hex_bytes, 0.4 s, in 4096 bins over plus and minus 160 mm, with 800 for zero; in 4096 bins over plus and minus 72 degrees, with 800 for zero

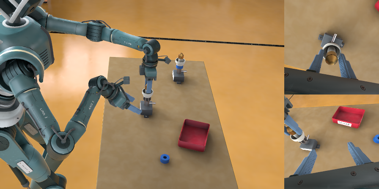R 36 1027 1380, 72 64 27, 35 0 -94, 80. L 95 1043 1541, 0 100 0, 14 0 -99, 38. Base. Camera 1997, 4 57 82, 100 -6 0

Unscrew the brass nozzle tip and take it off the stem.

80080080080080080045D8008008008007FF804FFC800800800
